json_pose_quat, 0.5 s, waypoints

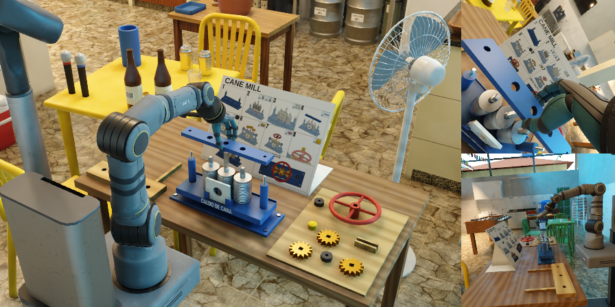R 442 -9 222, 0 -14 -99, 100 2 0, 38, tips 14 13 105, 18 63 105, 4 63 106. Base. Camera -652 -720 985, 72 46 -52, 53 -85 0
{"arm": {"position": [0.442, -0.009, 0.222], "rotation": [0.049, 0.698, 0.712, -0.050], "gripper": 0.038, "thumb": [0.014, 0.013, 0.105], "index": [0.018, 0.063, 0.105], "middle": [0.004, 0.063, 0.106]}, "base": [0.000, 0.000, 0.000]}

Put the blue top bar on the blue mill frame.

{"arm": {"position": [0.444, -0.008, 0.190], "rotation": [0.053, 0.694, 0.715, -0.062], "gripper": 0.023, "thumb": [0.017, 0.050, 0.092], "index": [0.017, 0.039, 0.098], "middle": [0.004, 0.049, 0.101]}}
